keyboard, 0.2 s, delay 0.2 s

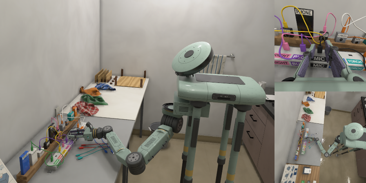R -394 852 1623, -98 17 12, 11 -9 99, 30. Base. Camera 1734, 1 31 95, 100 -4 0

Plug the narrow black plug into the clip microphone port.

> d24 r25 w8 k1 q1 l7 x5
